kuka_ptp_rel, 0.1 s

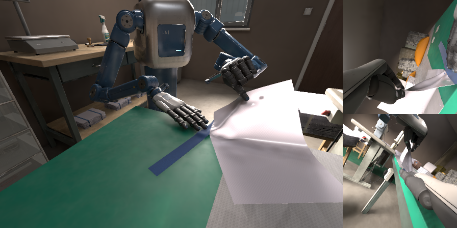R joints 3 31 -27 128 17 -56 15, 610 -97 633, 32 18 -93, 81 45 36, 42, tips 79 147 106, 38 204 137, 5 218 145, -25 206 138, -57 175 121. L joints 42 42 -59 124 -18 -52 35, 771 82 841, 85 8 -53, -45 63 -63, 0, tips 18 -56 177, 24 -74 179, 9 -64 89, -14 -61 80, -31 -59 72. Torso joints 188. Camera 1182 -333 1062, -83 27 -49, 31 95 0

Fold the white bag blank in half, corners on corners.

R: PTP_REL {A1 -0.31, A2 -1.35, A3 -0.37, A4 0.40, A5 -2.17, A6 -1.18, A7 0.76}
R: GRIP(40.4)
R: SET_middle({middle_x 1.4, middle_y 0.7, middle_z -1.1})
L: PTP_REL {A1 -0.17, A2 0.28, A3 0.34, A4 -1.79, A5 -0.65, A6 2.88, A7 1.09}
L: SET_index({index_x -0.2, index_y -1.1, index_z 0.2})
